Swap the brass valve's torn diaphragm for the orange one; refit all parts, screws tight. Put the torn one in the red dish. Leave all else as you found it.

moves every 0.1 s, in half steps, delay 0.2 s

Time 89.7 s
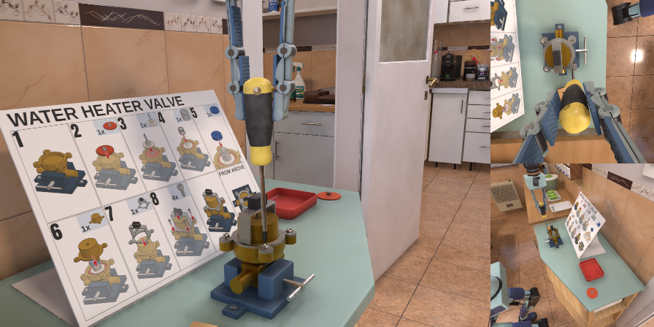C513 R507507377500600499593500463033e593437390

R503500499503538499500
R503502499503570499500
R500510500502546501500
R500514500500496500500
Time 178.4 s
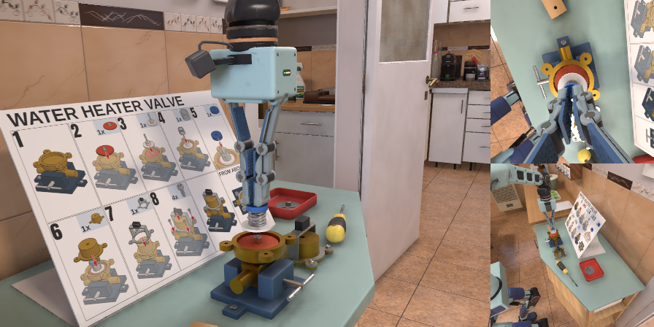C513 R505537387500600500416500555004e586443410

R500508496
R502512496
R503514499
R500516500
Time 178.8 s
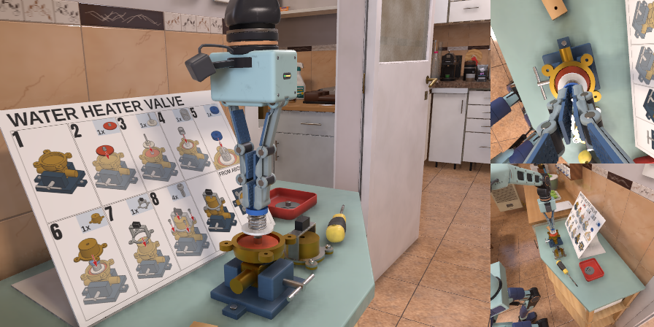C513 R504538387500600500416500555004e585443410

R499514502
R500512500
R500510500
R500508500
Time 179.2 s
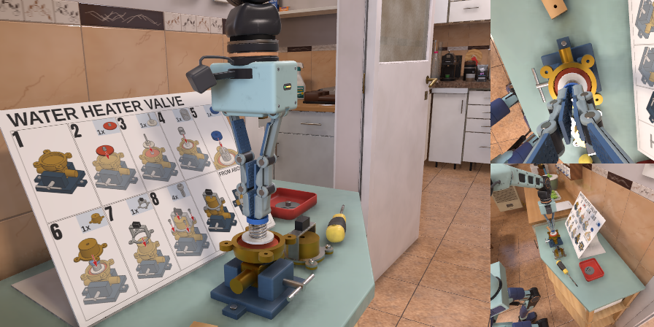C513 R505541387500600500416500555004e584444410

R500506500
hold
hold
R500502500500500500540
R500502500500500500540
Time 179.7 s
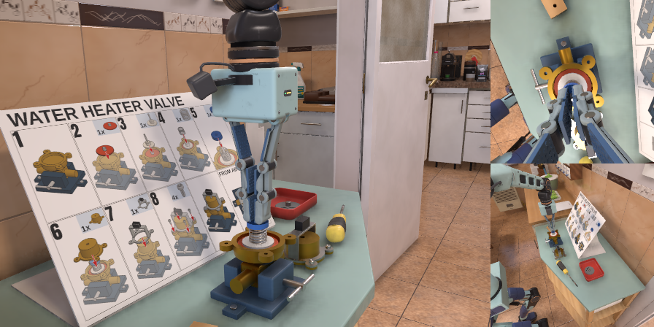C513 R505543387500600500416500555004e584444411

R500502500500500500540
R500500500500500500540
R500502500501500498540
R500502500501500498537
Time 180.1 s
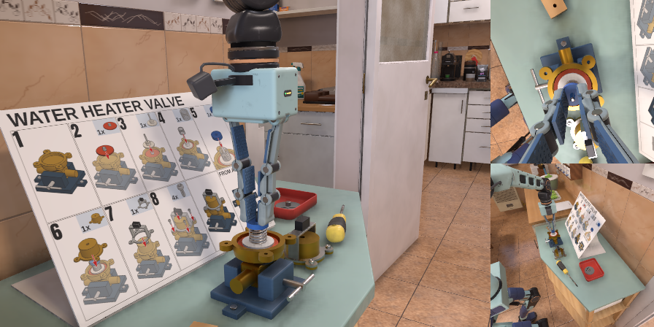C513 R505543387500600500416500555022e584444411

R499504502500500500500
hold
R500498500
hold
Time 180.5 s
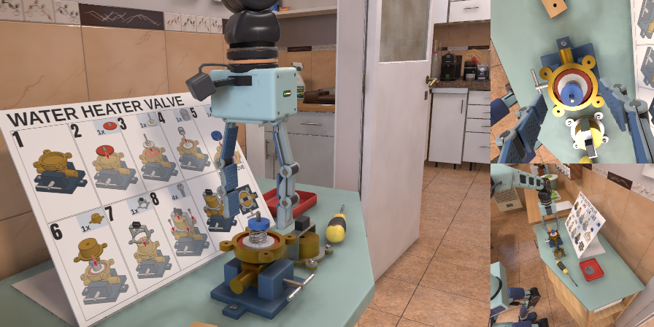C513 R505543387500600500416500555073e584444411

R500488500
R503470503
R513472519
R529492543
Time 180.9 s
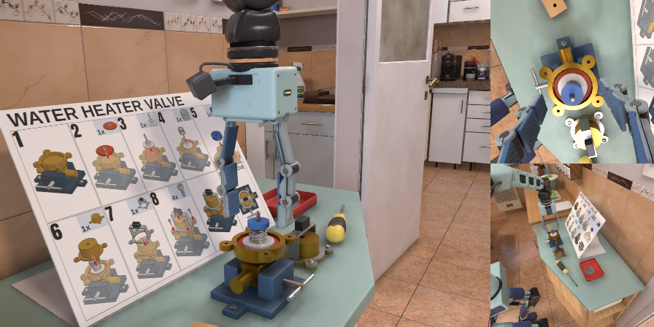C513 R505542387500600500416500555073e584444410

R542512562e542484519
R548522569
R546526568
R541526560
